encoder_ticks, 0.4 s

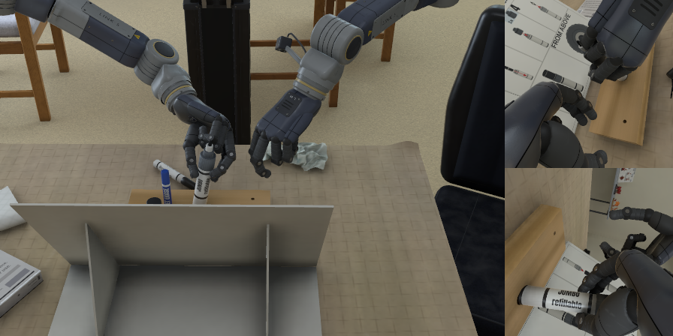R joints 24 80 -124 98 -17 -42 42, 544 9 988, 86 -8 -51, 10 100 1, 18, tips 12 29 124, 24 62 126, 7 62 125, -10 42 60, -22 40 54. L joints 50 76 -96 90 83 -47 -12, 525 132 995, 0 0 -100, -63 78 0, 41, tips 15 -19 124, 24 -74 125, 6 -75 125, -10 -40 66, -22 -40 59. Torso joints 681. Base. Camera 1465 98 1691, -80 -1 -60, 0 100 -1
2325,2956,632,3168,1856,1573,2523,18,12,29,124,24,62,126,7,62,125,-10,42,60,-22,40,54,2612,2914,951,3076,2992,1511,1915,41,15,-19,124,24,-74,125,6,-75,125,-10,-40,66,-22,-40,59,681,0,0,2048

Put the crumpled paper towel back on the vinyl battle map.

2402,2893,653,3165,1743,1628,2579,3,14,33,123,23,58,125,7,61,125,-10,41,60,-21,40,54,2612,2913,951,3076,2992,1511,1915,41,15,-19,124,24,-74,125,6,-75,125,-10,-40,66,-21,-40,59,681,0,0,2048
